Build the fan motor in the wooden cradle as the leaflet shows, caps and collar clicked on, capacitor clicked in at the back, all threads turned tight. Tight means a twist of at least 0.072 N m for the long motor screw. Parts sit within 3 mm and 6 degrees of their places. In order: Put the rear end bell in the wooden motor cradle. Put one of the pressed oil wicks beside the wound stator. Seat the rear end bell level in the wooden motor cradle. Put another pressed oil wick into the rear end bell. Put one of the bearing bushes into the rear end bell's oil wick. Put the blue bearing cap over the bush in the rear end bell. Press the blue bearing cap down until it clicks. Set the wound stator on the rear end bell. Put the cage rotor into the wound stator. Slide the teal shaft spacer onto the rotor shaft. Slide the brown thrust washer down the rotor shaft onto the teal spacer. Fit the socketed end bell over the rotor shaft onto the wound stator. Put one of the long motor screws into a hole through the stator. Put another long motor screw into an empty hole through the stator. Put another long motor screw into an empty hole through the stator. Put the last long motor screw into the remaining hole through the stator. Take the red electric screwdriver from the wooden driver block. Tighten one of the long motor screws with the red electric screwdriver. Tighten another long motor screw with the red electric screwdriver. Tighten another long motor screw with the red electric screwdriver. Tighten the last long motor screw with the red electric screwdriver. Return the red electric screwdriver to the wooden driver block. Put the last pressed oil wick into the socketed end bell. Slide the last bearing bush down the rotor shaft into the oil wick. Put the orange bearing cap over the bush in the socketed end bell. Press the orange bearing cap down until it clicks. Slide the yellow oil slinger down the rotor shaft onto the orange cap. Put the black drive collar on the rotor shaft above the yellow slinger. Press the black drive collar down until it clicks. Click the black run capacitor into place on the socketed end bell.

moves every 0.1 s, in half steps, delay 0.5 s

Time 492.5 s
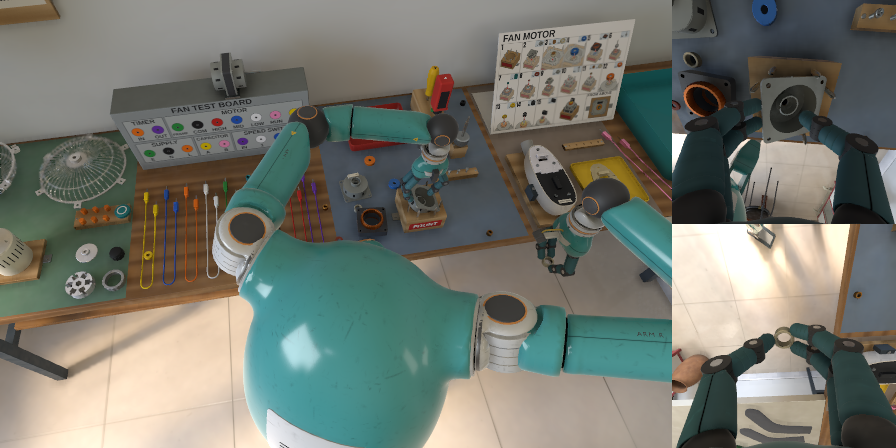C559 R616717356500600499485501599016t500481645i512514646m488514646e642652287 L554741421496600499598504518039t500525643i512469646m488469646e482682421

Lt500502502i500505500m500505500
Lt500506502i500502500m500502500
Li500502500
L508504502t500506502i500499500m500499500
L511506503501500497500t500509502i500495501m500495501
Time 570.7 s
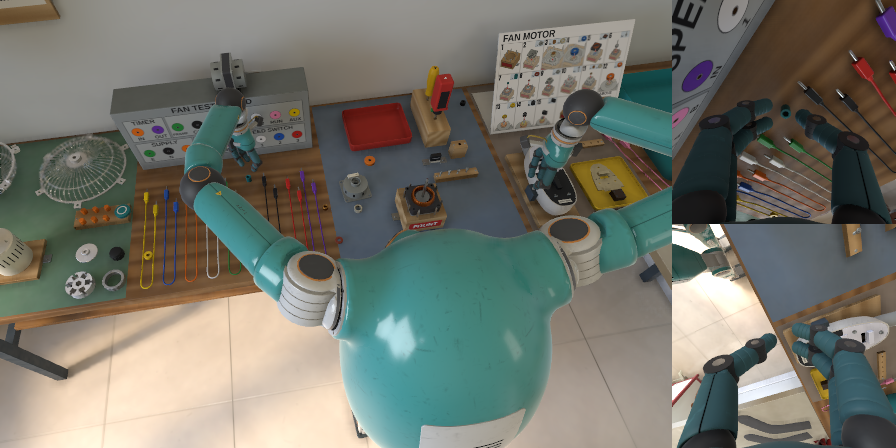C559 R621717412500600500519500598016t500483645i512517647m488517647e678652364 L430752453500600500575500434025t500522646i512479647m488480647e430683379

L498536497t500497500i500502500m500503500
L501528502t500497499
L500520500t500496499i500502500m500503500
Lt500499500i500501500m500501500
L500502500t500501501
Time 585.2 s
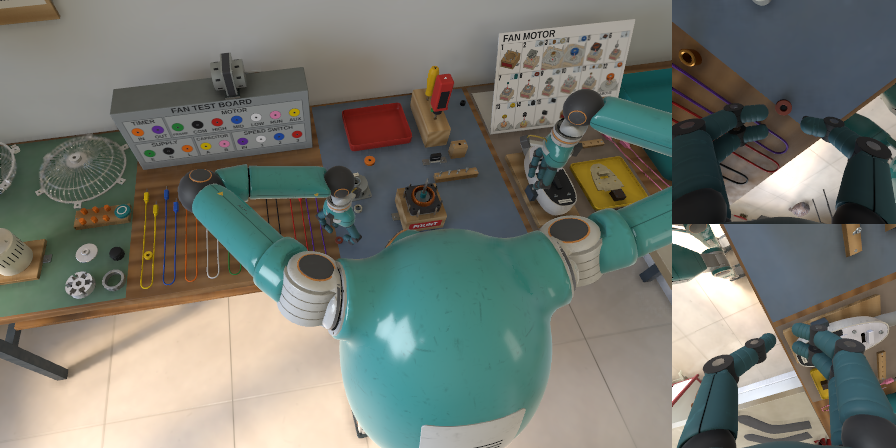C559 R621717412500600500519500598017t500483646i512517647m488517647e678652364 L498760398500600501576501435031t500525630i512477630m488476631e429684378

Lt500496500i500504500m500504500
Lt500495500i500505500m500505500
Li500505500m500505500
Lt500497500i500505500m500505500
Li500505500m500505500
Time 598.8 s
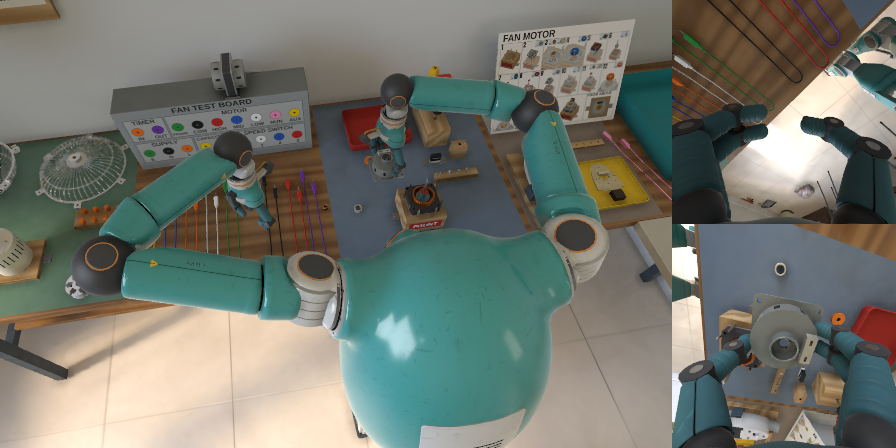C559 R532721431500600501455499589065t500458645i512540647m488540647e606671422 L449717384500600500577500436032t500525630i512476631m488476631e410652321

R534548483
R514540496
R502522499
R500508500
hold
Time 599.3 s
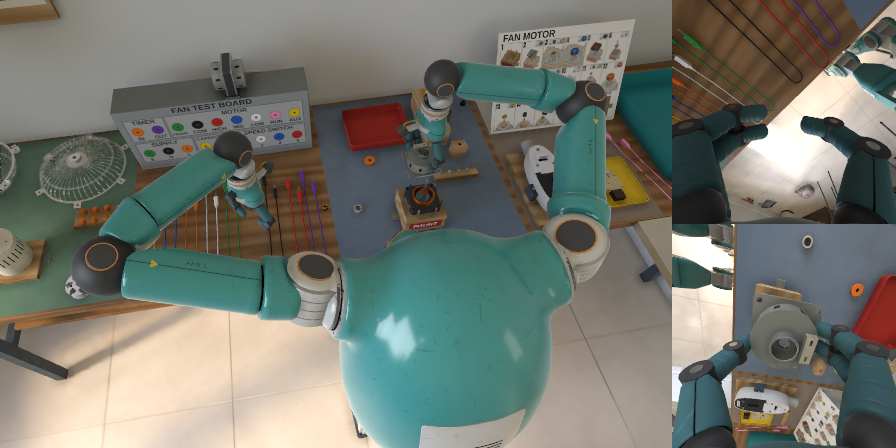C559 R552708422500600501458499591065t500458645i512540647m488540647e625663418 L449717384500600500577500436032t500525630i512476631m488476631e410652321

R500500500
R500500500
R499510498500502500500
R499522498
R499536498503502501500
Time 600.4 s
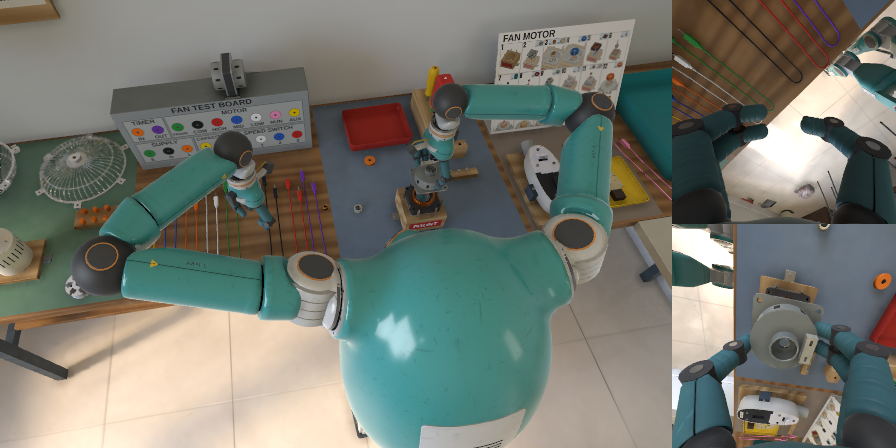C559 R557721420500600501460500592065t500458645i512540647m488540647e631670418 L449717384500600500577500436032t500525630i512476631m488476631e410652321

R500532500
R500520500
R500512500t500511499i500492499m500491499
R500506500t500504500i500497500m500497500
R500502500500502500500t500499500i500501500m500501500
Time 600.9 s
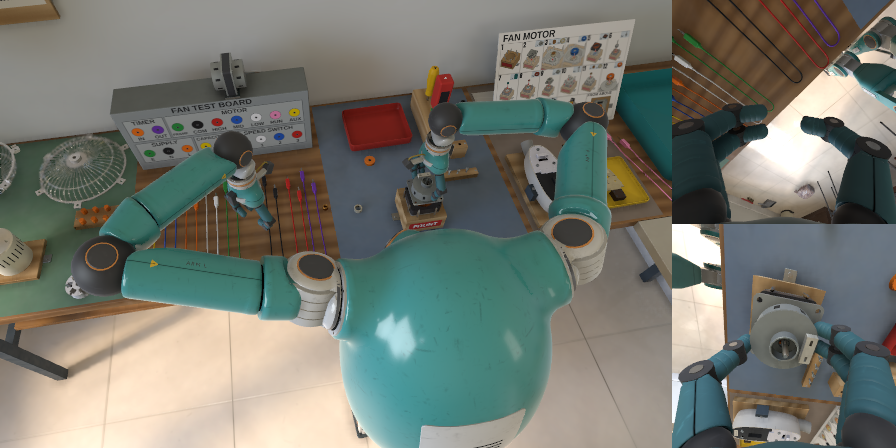C559 R557734420500600501460499592065t500458645i512540647m488540647e631677418 L449717384500600500577500436032t500525630i512476631m488476631e410652321

Rt500498500i500502500m500502500
Rt500497500i500503500m500503500
Rt500496500i500504500m500504500
Rt500496500i500505500m500505500
hold
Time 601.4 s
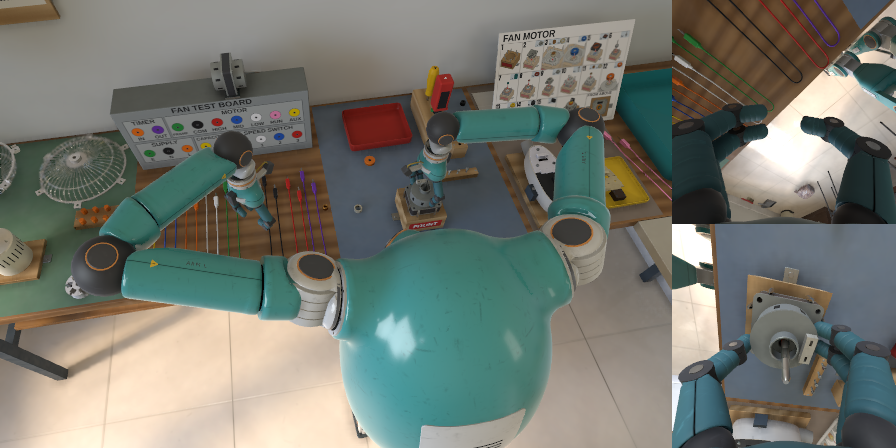C559 R557739420500600501460499592065t500457646i512540647m488540647e631680418 L449717384500600500577500436032t500525630i512476631m488476631e410652321

Rt500499500
hold
hold
hold
R500484500
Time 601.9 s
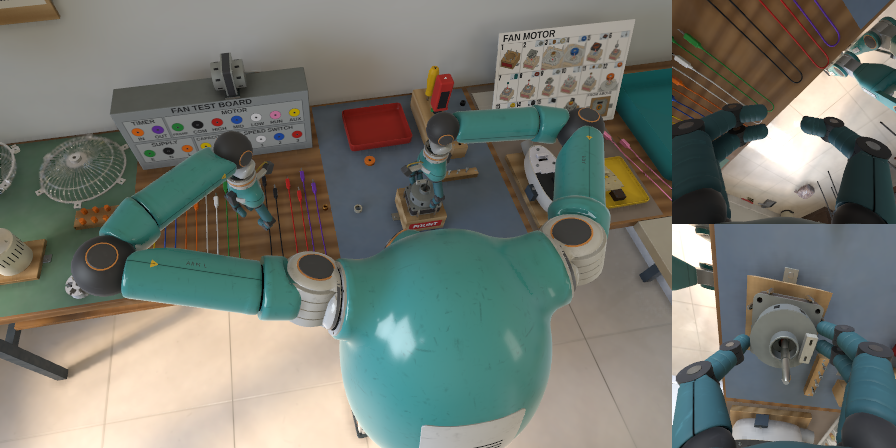C559 R557739420500600501461499592074t500453646i512544647m488545647e631680418 L449717384500600500577500436032t500525630i512476631m488476631e410652321

R501468502t500501500
R502450503t500505500i500497500m500497500
R504444507t500504500
R511456517500498500500i500498500m500498500
R518474529t500507500i500494500m500494500e515478493
R522488536500498500500t500500499i500499500m500499500
R523496537t500504500i500496500m500496500
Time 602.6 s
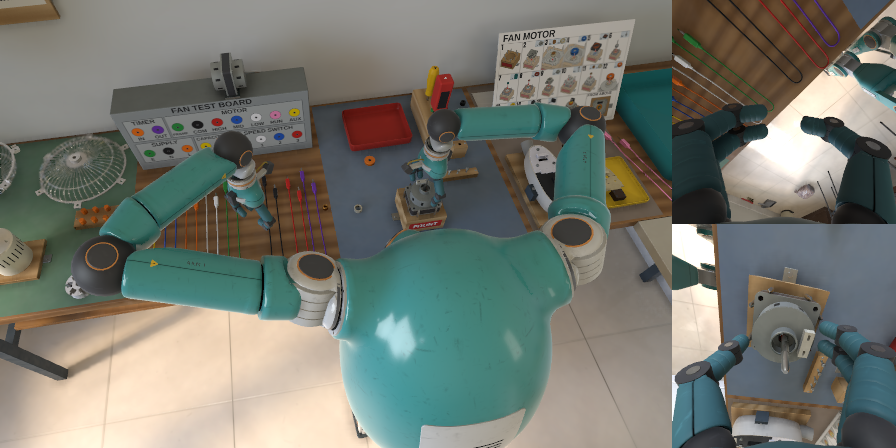C559 R557736420500600501461499592077t500452646i512546647m488547647e631678418 L449717384500600500577500436032t500525630i512476631m488476631e410652321

R524502539500498500500t500503500i500497500m500497500
R524504539500498500500t500503500i500498500m500498500
R524506539500498500500t500507499i500494499m500495499
R524506539500498500500t500505500i500495500m500495500
R524508539500498500500t500505500i500495500m500495500
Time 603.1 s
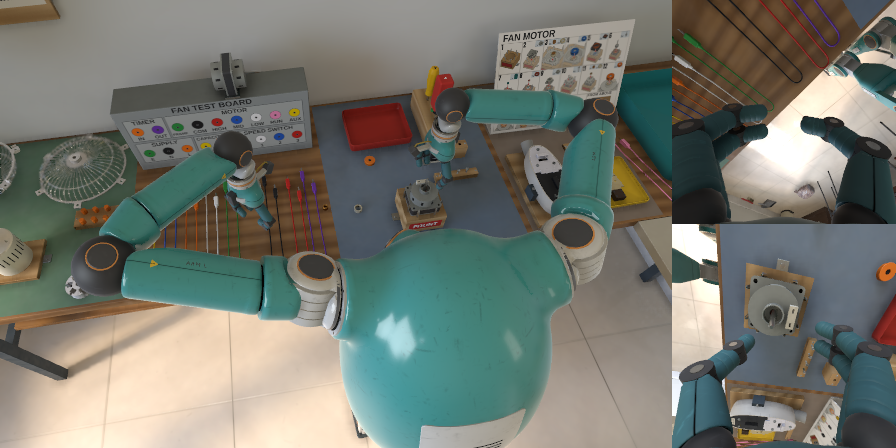C559 R560726425500600501460499591066t500459645i512542647m488542647e634672416 L449717384500600500577500436032t500525630i512476631m488476631e410652321

R523510537500498500500t500504500i500495500m500495500
R522514536t500504500i500495500m500495500
R520518537500498500500t500504500i500495500m500495500
R518524533t500504500i500495500m500495500
R518528529500498500500t500504500i500495500m500495500
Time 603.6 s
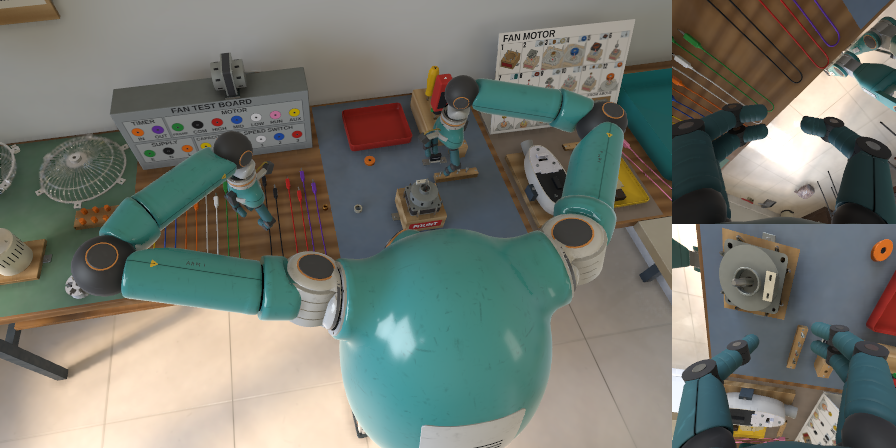C559 R567727436500600501458499591055t500464645i512537646m488537646e638673415 L449717384500600500577500436032t500525630i512476631m488476631e410652321

R516532526t500504500i500495500m500495500
R514536522502498499500t500504500i500495500m500495500
R509540515t500504500i500495500m500495500
R507542512500498500500t500504500i500495500m500495500
R505544509t500504500i500495500m500495500
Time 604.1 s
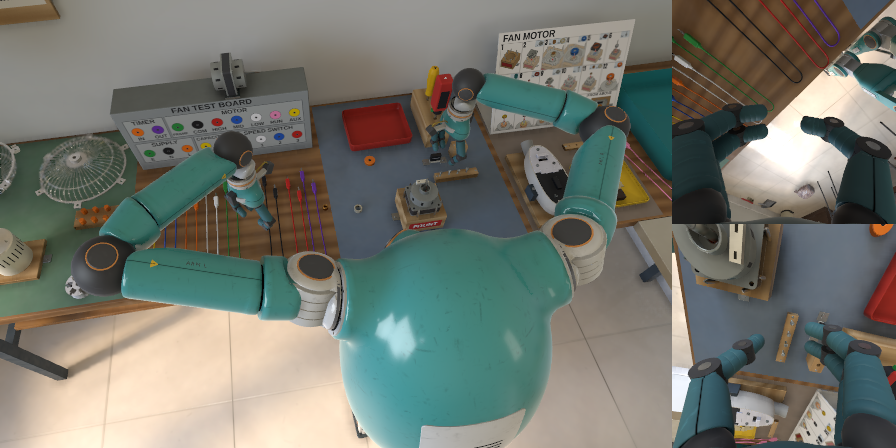C559 R573731445500600500457500590043t500470645i512530647m488530646e640675414 L449717384500600500577500436032t500525630i512476631m488476631e410652321

R503542505500498500500t500504500i500495500m500495500
R501534502t500504500i500495500m500495500
R498520501t500504500m500496500e500502500
R501510502i500498499
Ri500499500
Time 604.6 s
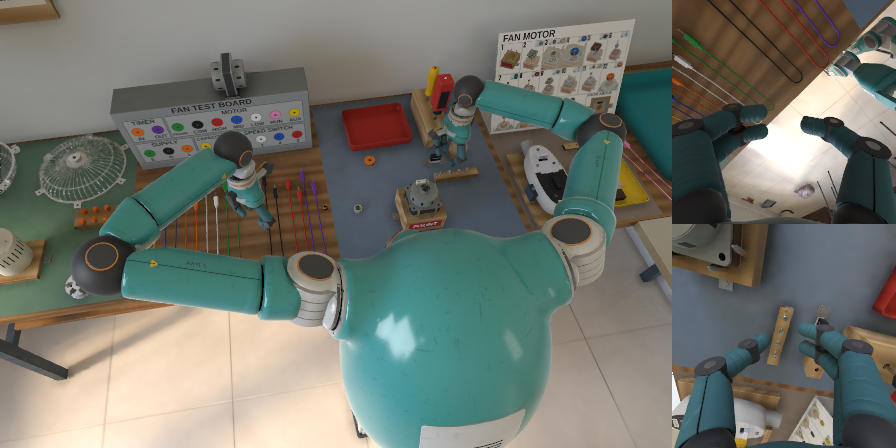C559 R576742450500600500455500589030t500476645i512523647m488523646e641680413 L449717384500600500577500436032t500525630i512476631m488476631e410652321

R500500500t500503499i500497499m500497499
Rt500499500i500501500m500500501
Rt500504499i500498499m500497499
Rt500499501i500501501m500501501
R500504500503500501500m500501500
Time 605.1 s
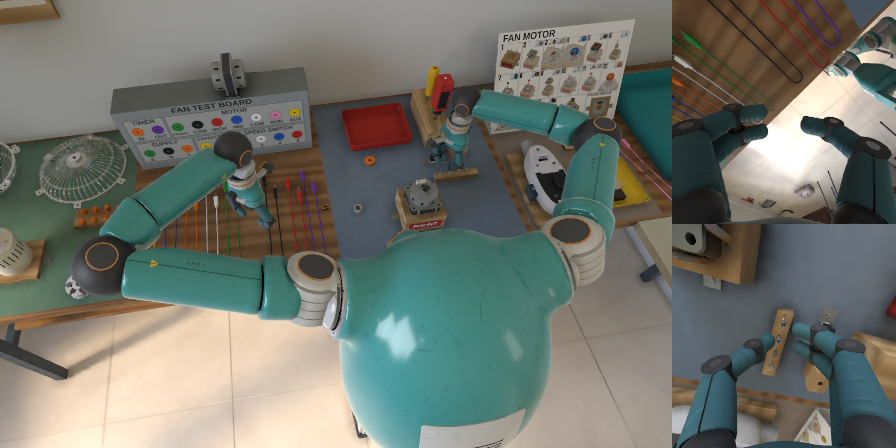C559 R577749451500600500454500589018t500482645i512517646m488517646e640683414 L449717384500600500577500436032t500525630i512476631m488476631e410653321

R500514500508500505500
R501524497510500505500t500500501i500499500m500499500
R501532497509500506500t500501500i500499500m500499500
R501532497508500505500t500503499i500498499m500498499
R502526499t500501500i500499500m500499500
R500514500
hold
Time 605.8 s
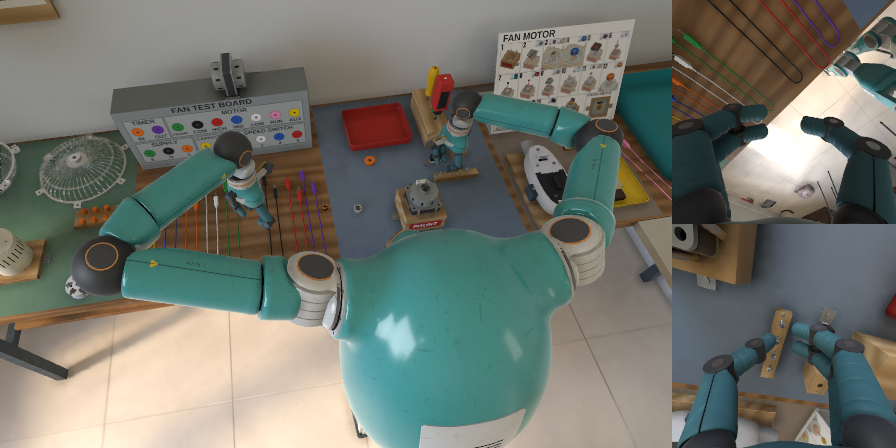C559 R577751451498600503454496589017t500483645i512517647m488516647e641684413 L449717384500600500577500436032t500525630i512476631m488476631e410652321

R500502500
Rt500505500i500496500m500496500
Ri500495500m500495500
Rt500506500i500495500m500495500
Rt500506500i500495500m500495500
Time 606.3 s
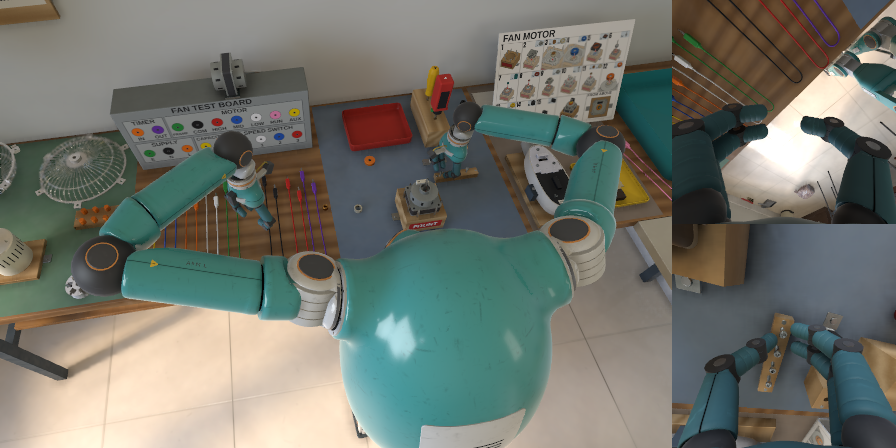C559 R577757451496600508454491588014t500484646i512515647m488515647e644687411 L449717384500600500577500436032t500525630i512476631m488476631e410652321

Rt500506500i500495500m500495500
Rt500500499i500499500m500495500
Rt500503498i500497498m500499499
hold
Rt500504499i500496499m500500499
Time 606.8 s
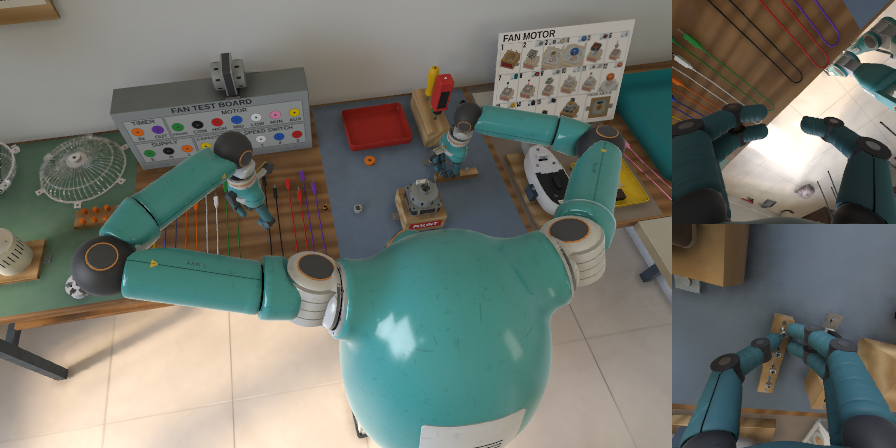C559 R577757451496600508454491588004t500489646i512511647m488510647e644687411 L449717384500600500577500436032t500525630i512476631m488476631e410652321

hold
Ri500496499
hold
hold
R500496500
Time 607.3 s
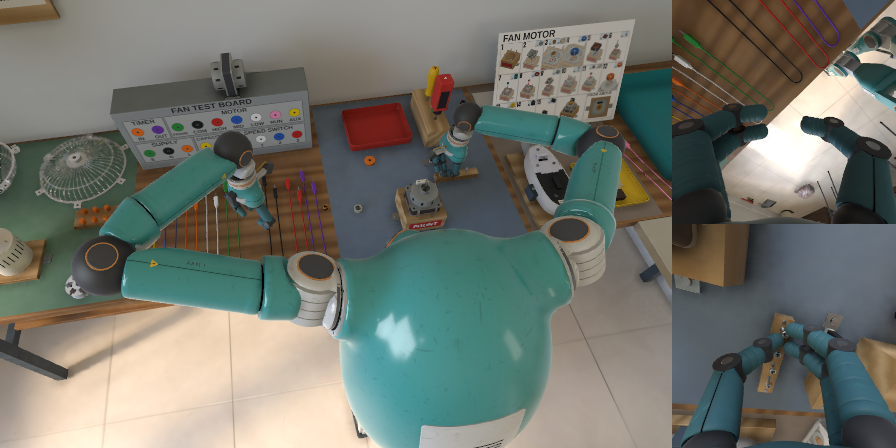C559 R577757451496600508454491588000t500491645i512510647m488507646e644687411 L449717384500600500577500436032t500525630i512476631m488476631e410653321

R500490500
R500480500
R499470498500502500500
R497454492500508500500
R496440482500516500500
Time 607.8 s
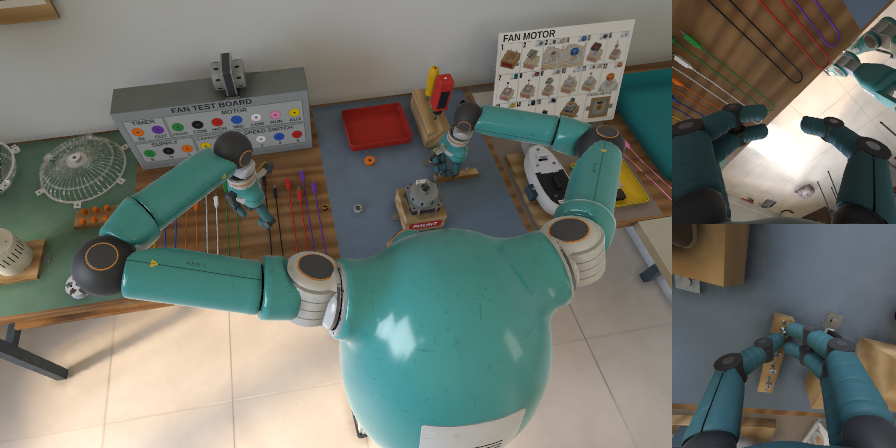C559 R577757451496600508454491588000t500491646i512510647m488506646e644687411 L449717384500600500577500436032t500525630i512476631m488476631e410653321

R491424463500534500500
R487414449500554500500e504454500
R486410440497564499500
R486410440497566499500
R485412441497564499500
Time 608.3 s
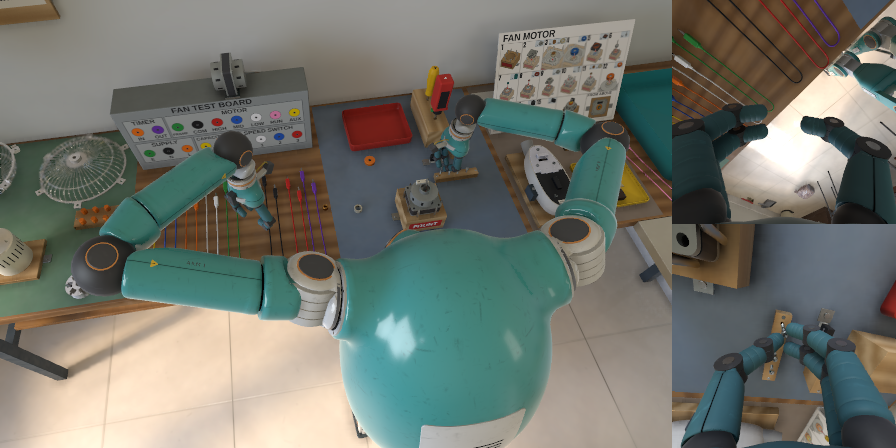C559 R576749450496600508458491590000t500491646i512510647m488506646e644684411 L449717384500600500577500436032t500525630i512476631m488476631e410653321

R485412438498566501500
R483414435500566500500
R484424432499566498500
R481462427497566499500e474462507
R481508427497568499500
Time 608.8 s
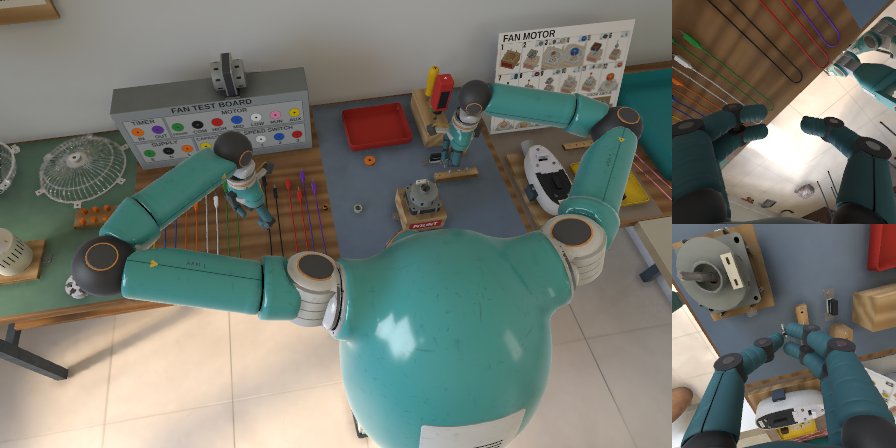C559 R573726436500600509507491599000t500491646i512510647m488506646e645673411 L449717384500600500577500436032t500525630i512476631m488476631e410653321

R488556446497568499500
R494590471498564501500
R497604488498554501500
R497596495500540500500
R499566498500522500500
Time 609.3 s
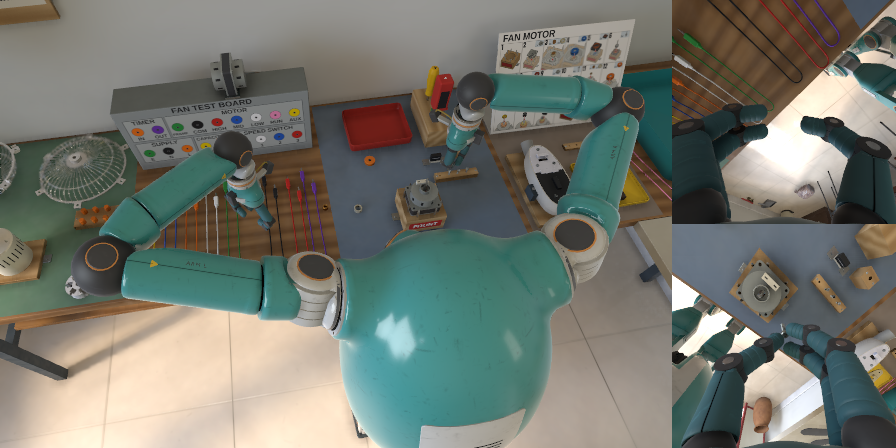C559 R569709420505600508557491581000t500491646i512510647m488506646e639661413 L449717384500600500577500436032t500525630i512476631m488476631e410653321

R499536498
R500514500
hold
hold
R500500500
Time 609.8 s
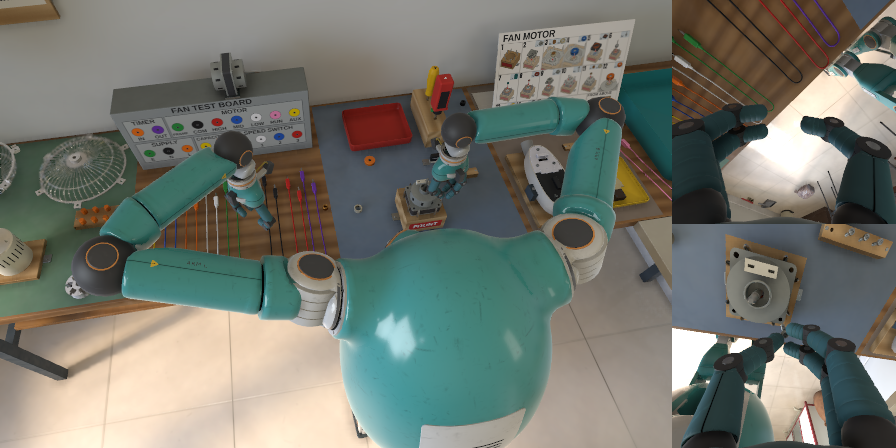C559 R567732411509600503591491540000t500491646i512510647m488506646e636671416 L449717384500600500577500436032t500525630i512476631m488476631e410653321

R498502501502500499500
R500504500
R500506500
R501508497
R499510498
R500514500502500499500
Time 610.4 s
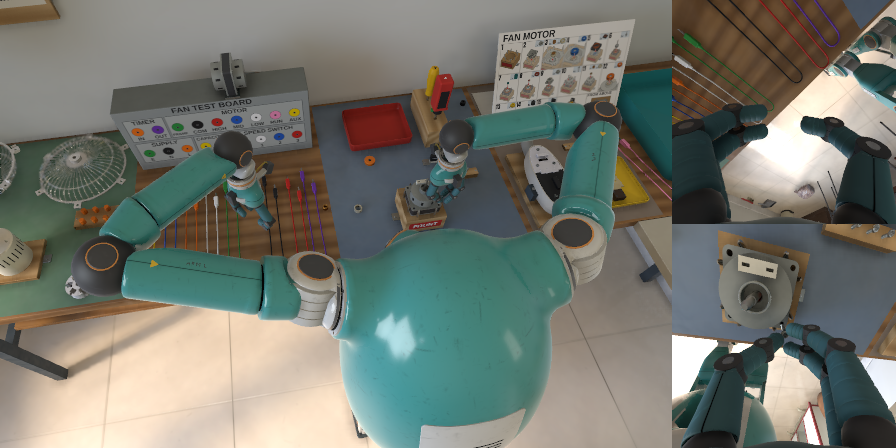C559 R566735411508600504592491539000t500491646i512510647m488506646e636674416 L449717384500600500577500436032t500525630i512476631m488476631e410653321

R500518500
R499516498
R498510501
hold
R500502500
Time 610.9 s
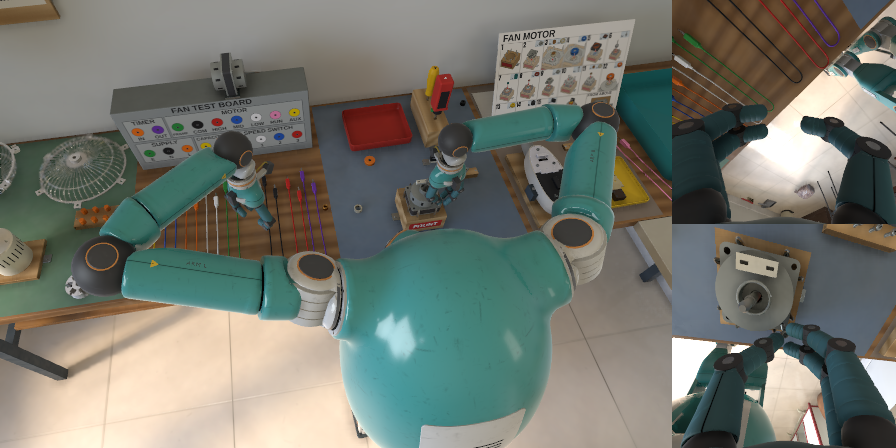C559 R566737411509600504592490539000t500491646i512510647m488506646e635675416 L449717384500600500577500436032t500525630i512476631m488476631e410653321

hold
hold
Rt500502499
Rt500501500i500499500
Rt500499500i500501500m500501500
Rt500498500i500502500m500503500
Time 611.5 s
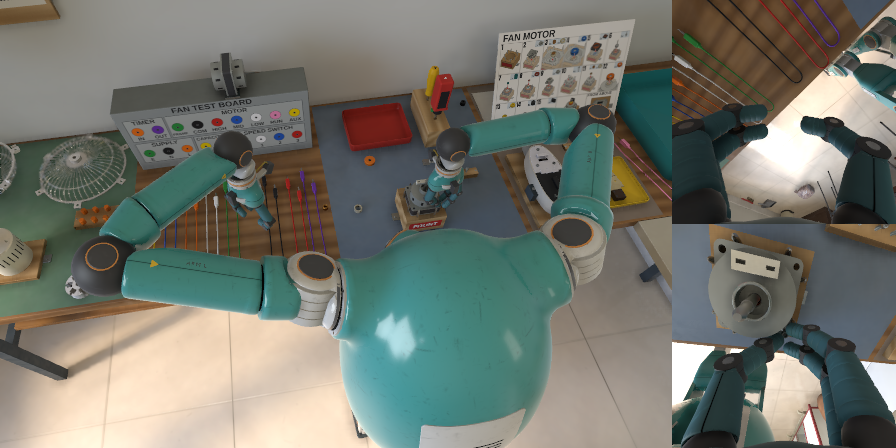C559 R566740411509599505591490539000t500491646i512510647m488506646e635677416 L449717384500600500577500436032t500525630i512476631m488476631e410653321

Rt500496500i500503500m500504500
Rt500495500i500504500m500505500
Rt500494500i500503500m500505501
Rt500496500i500501499m500504501
Rt500498500m500503501
hold
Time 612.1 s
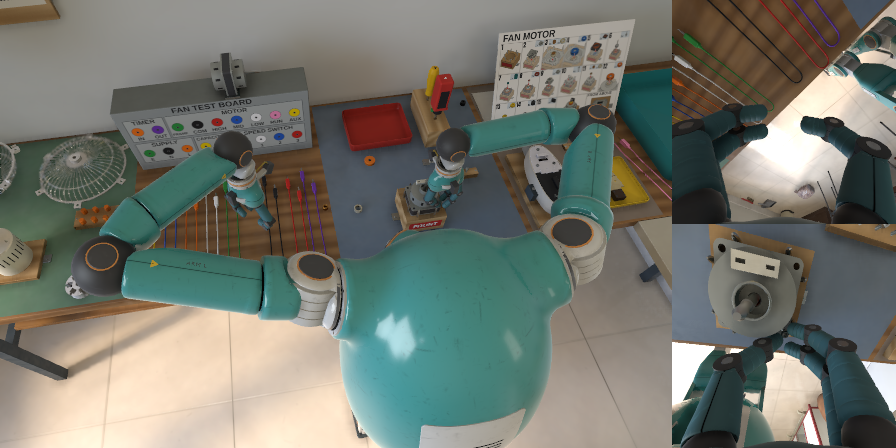C559 R566740411509599505591490539003t500490646i512512648m488508646e635677416 L449717384500600500577500436032t500525630i512476631m488476631e410653321

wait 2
R500486500
R501468502500498500500
R506450513500488500500
R512444528498474501500m500501500
R521460548497456502500
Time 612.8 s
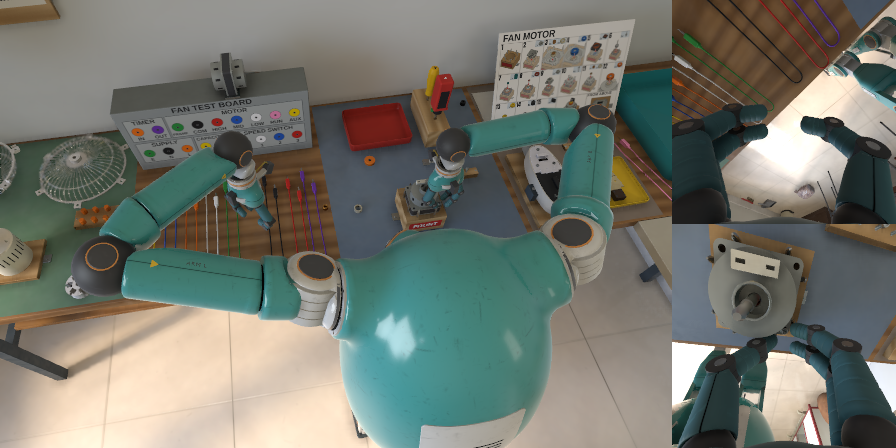C559 R566740411509599505591490539013t500484646i512515647m488514647e635677416 L449717384500600500577500436032t500525630i512476631m488476631e410653321

R526482564498440504500
R530496571498434504500
R530500571498434501500t500499500i500501500m500501500e533496482
R530504571498432501500
R529506569497432502500
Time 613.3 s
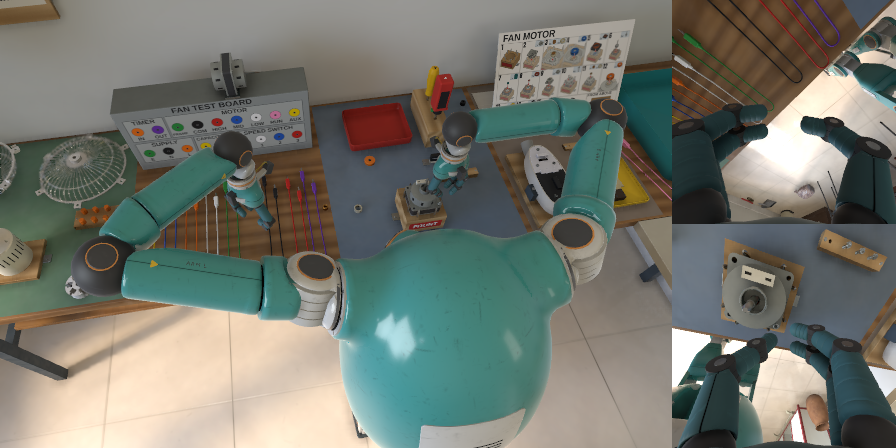C559 R568729415508600505585491551013t500484646i512515647m488514647e637671415 L449717384500600500577500436032t500525630i512476631m488476631e410653321

R529514569497432502500
R526522569498432501500i500501500m500501500
R524538561497432499500
R519550549497432499500
R513560537497434499500
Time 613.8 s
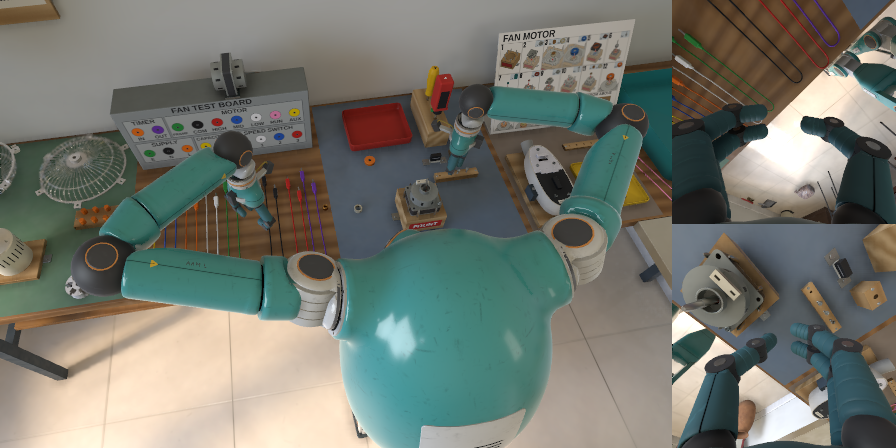C559 R576729434502600505542494591015t500483646i512515647m488515647e646670410 L449717384500600500577500436032t500525630i512476631m488476631e410652321

R510564524499438498500t500499500e491524505
R506554513499456498500
R503540505500476500500
R501522502
hold
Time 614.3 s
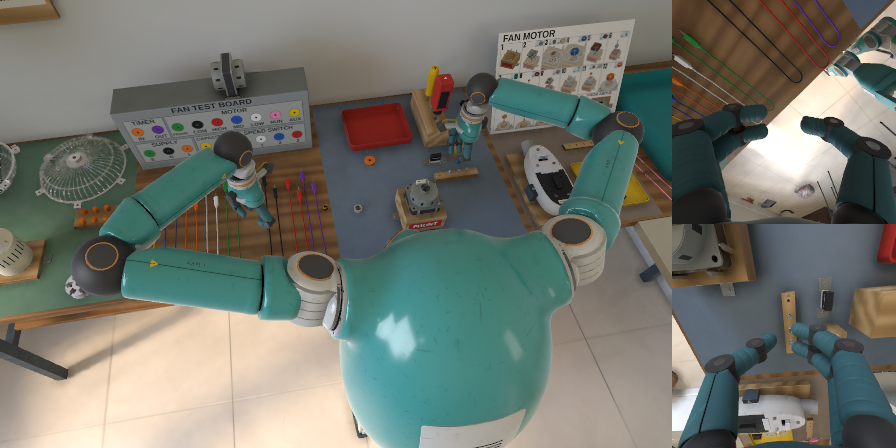C559 R582736449500600501487499599016t500483646i512516647m488516647e646676410 L449717384500600500577500436032t500525630i512476631m488476631e410652321

hold
hold
R500510500506500501500
R500520500509498504500t500501500
R499532498510498505500
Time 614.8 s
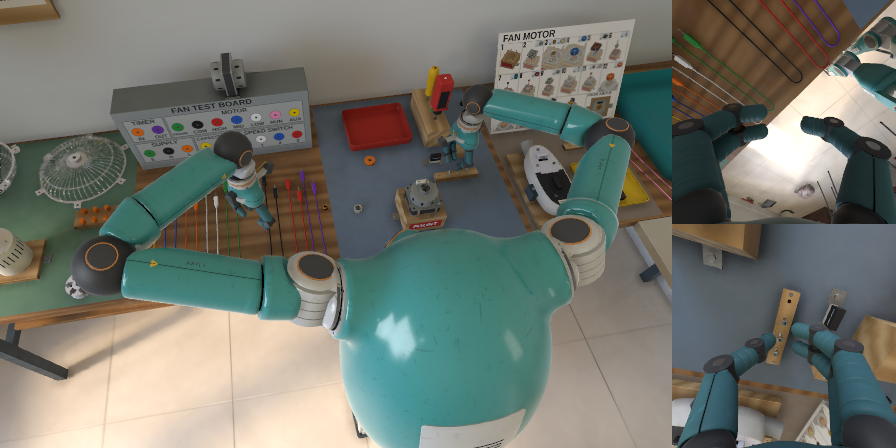C559 R584749452500600500455500589017t500482646i512516647m488516647e645681411 L449717384500600500577500436032t500525630i512476631m488476631e410652321

R499536498510500505500i500499500m500499500
R500532500
R498518501
R498508501
hold
hold
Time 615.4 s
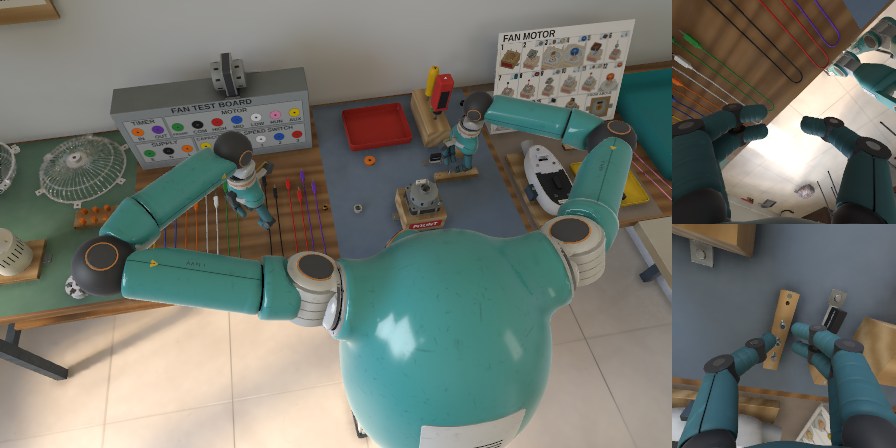C559 R583753452498600505454494589016t500483646i512516647m488516647e647683410 L449717384500600500577500436032t500525630i512476631m488476631e410652321

Rt500505500i500495500m500496500
Rt500506500m500495500
Rt500506500i500494500m500495500
Rt500506500i500494500m500494500
Rt500506500i500494500m500495500
Rt500501499i500499499m500494499
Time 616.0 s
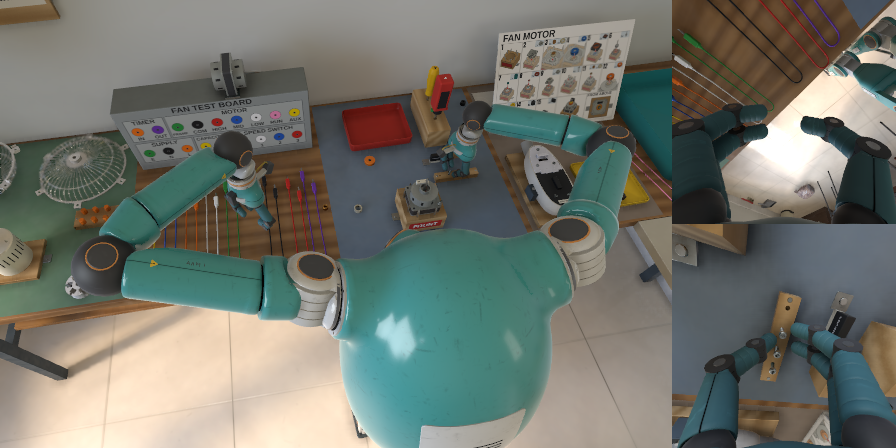C559 R583758452497600508455491589015t500483646i512515647m488515647e647685409 L449717384500600500577500436032t500525630i512476631m488476631e410652321

Rt500504498i500496498m500499499
hold
hold
Rt500503499
hold
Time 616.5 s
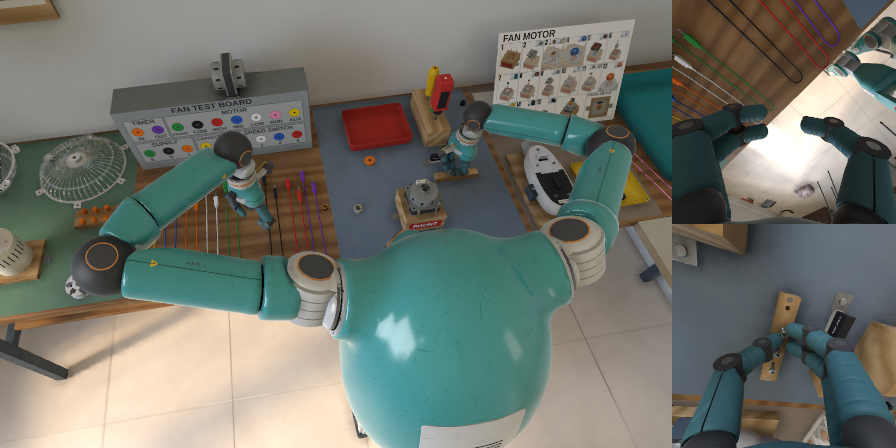C559 R583757452497600508455491589002t500490647i512510648m488508647e647685409 L449717384500600500577500436032t500525630i512476631m488476631e410652321

hold
R502500499
R503500498
hold
Rt500502499i500497499
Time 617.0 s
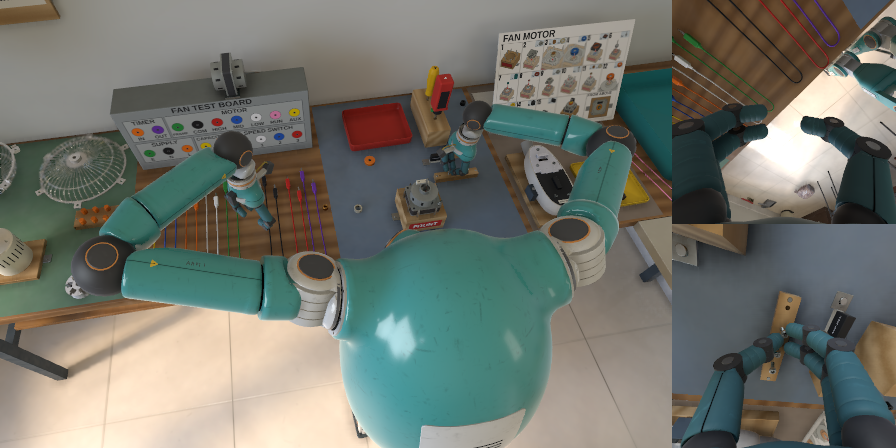C559 R583757452497600508455491589001t500491646i512510647m488507646e647685409 L449717384500600500577500436032t500525630i512476631m488476631e410652321

Rt500501500i500499500
Rt500499500i500501500m500501500
Rt500498500i500502500m500503500
Rt500496500i500503500m500504500
Rt500495500i500504500m500505500
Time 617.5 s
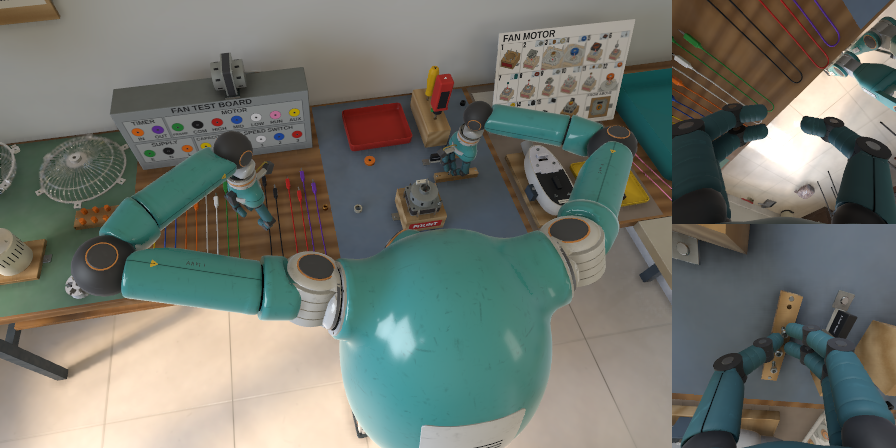C559 R584757452497600508455491589001t500491646i512510647m488507646e648685409 L449717384500600500577500436032t500525630i512476631m488476631e410652321

Rt500495499i500504499m500505500
Ri500502499
Rm500503501
hold
hold
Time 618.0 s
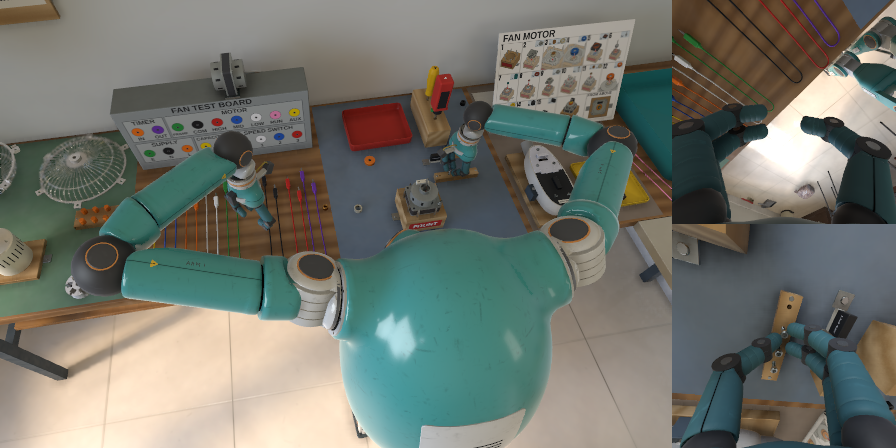C559 R584757452497600508455491589005t500489646i512512648m488509646e648685409 L449717384500600500577500436032t500525630i512476631m488476631e410652321

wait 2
R501500502
R499502503t500503500i500496500m500495500
Rt500504500i500495500
Ri500495500m500494500
Rt500504501i500495500m500494500
Rt500504501i500495500m500494500
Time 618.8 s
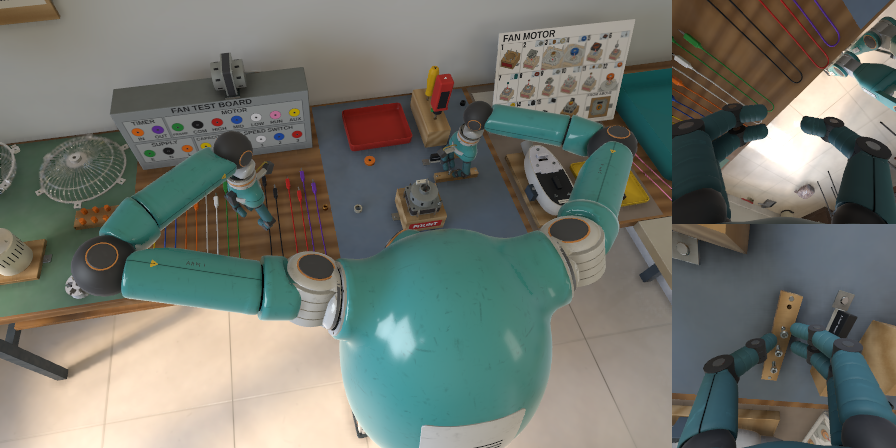C559 R584757452497600508455491589014t500484645i512515647m488515647e648685409 L449717384500600500577500436032t500525630i512476631m488476631e410652321

Rt500505500i500495500
Rt500502499i500498499m500498499
hold
hold
hold
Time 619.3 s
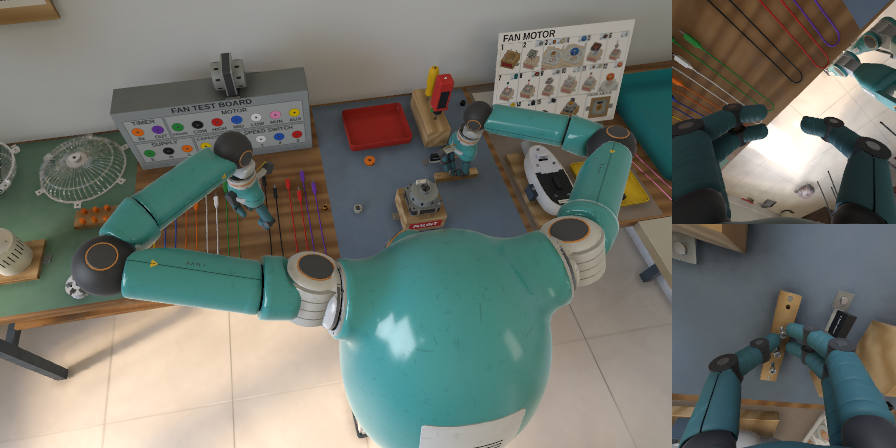C559 R584758452497600508455491589004t500488646i512510647m488508647e648685409 L449717384500600500577500436032t500525630i512476631m488476631e410652321

hold
R500494500
R500488500
R500480500
R499472498
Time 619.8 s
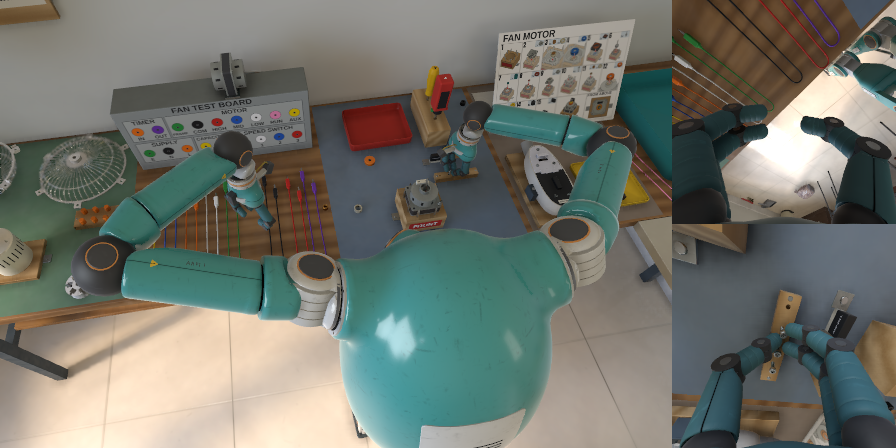C559 R584758452497600508455491589001t500489646i512509647m488505646e648685409 L449717384500600500577500436032t500525630i512476631m488476631e410652321

R491456489
R481444477498502501500
R466434460498504501500
R455430443500506500500e488464507
R449428433500506500500t500502499i500496499m500499500e483462511
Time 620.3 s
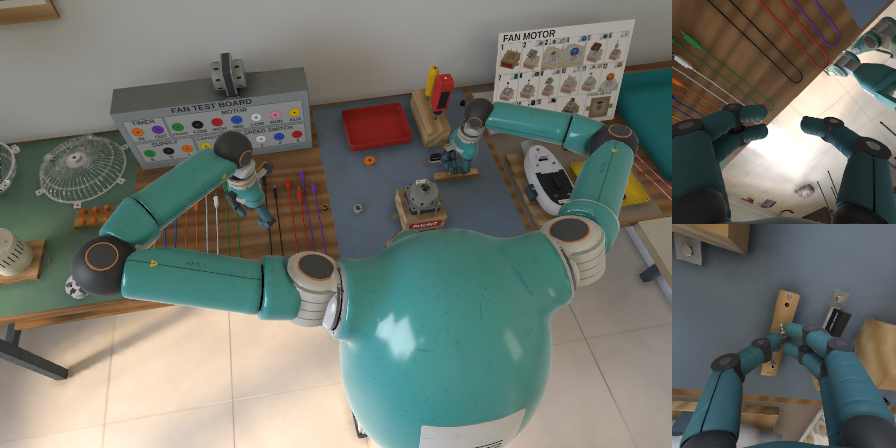C559 R584755452496600508455491589001t500489646i512509647m488505646e648684409 L449717384500600500577500436032t500525630i512476631m488476631e410652321

R449434433500506500500e478468514
R452466438498506501500e470488516
R458496448498504501500e472502515
R474516469
R490520487
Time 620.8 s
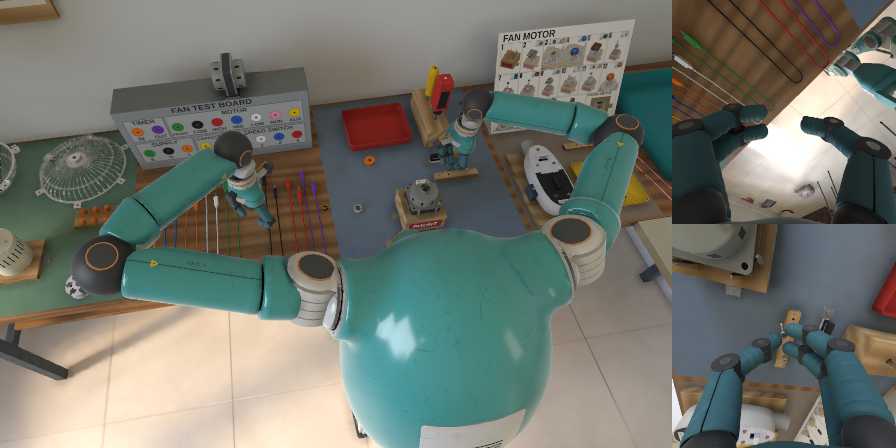C559 R577740444496600508457491590001t500489646i512509647m488505646e647677410 L449717384500600500577500436032t500525630i512476631m488476631e410652321

R499512498
hold
hold
hold
R499502503
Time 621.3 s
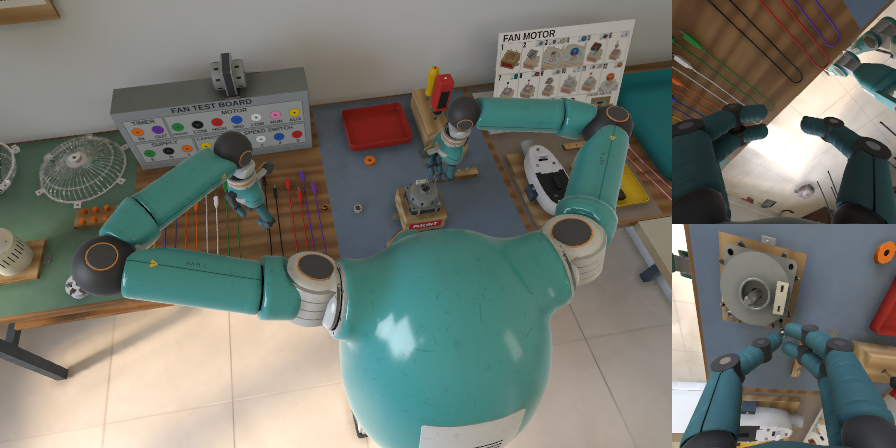C559 R565734430496600508461491592000t500489645i512509647m488504646e641674413 L449717384500600500577500436032t500525630i512476631m488476631e410653321

R498502504
hold
hold
hold
hold
R499502498
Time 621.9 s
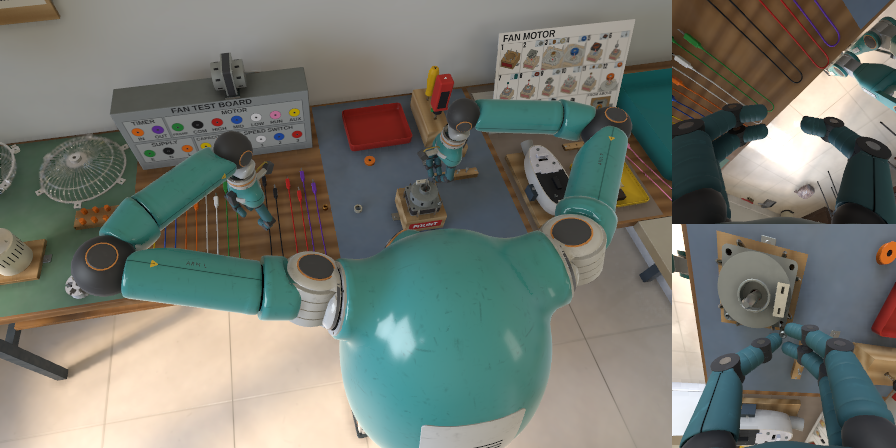C559 R565735430496600508461491592000t500489645i512509647m488504646e641675413 L449717384500600500577500436032t500525630i512476631m488476631e410652321

R499506498503500501500
R499508498
R500508500501500502500
R503510501501500502500
R503514501
R500518500
R499516498
R500510500
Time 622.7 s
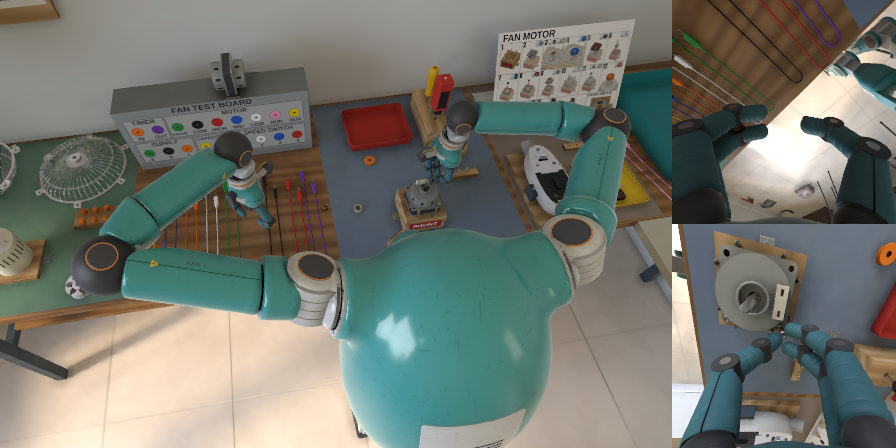C559 R565736430496599509461490591000t500489645i512509647m488504646e641676413 L449717384500600500577500436032t500525630i512476631m488476631e410653321

R500504500
hold
hold
Rt500501500i500498499
Rt500499500i500499500
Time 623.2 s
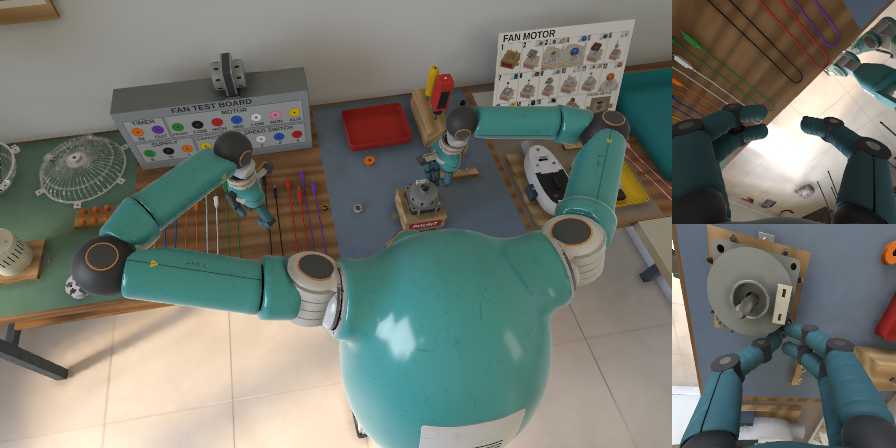C559 R565739430495599510461489591000t500489645i512509647m488504646e641678413 L449717384500600500577500436032t500525630i512476631m488476631e410653321

Rt500498500i500502500m500502500
Rt500497500i500503500m500503500
Rt500496500i500504500m500505500
Rt500494500i500505499m500508500
Rt500494500
Rt500499500i500502500m500505501
